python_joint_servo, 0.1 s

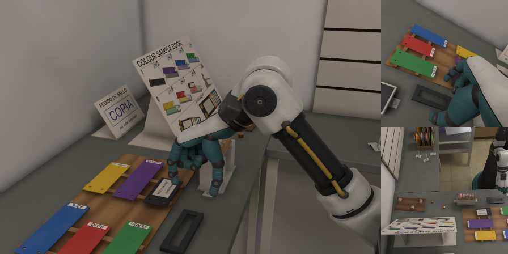R joints 8 3 130 7 -99 14, 424 -211 142, 2 17 -99, 99 -11 0, 41, tips 15 8 125, 15 85 125, 6 43 74, -10 40 66, -22 40 59. Torso joints 419. Base. Camera 232 283 496, 34 -84 -42, -93 -36 -1
arm.servo_j([0.134, 0.055, 2.277, 0.123, -1.736, 0.238])
arm.gripper.move(0.041)
arm.move_thumb(0.015, 0.008, 0.125)
arm.move_index(0.015, 0.085, 0.125)
arm.move_middle(0.006, 0.043, 0.074)
arm.move_ring(-0.010, 0.040, 0.066)
arm.move_little(-0.022, 0.040, 0.059)
torso.move(0.419)
base.move(0.000, 0.000, 0.000)

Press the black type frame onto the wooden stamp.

arm.servo_j([0.132, 0.067, 2.277, 0.135, -1.733, 0.247])
arm.move_thumb(0.015, 0.008, 0.124)
base.move(0.000, 0.019, -0.007)
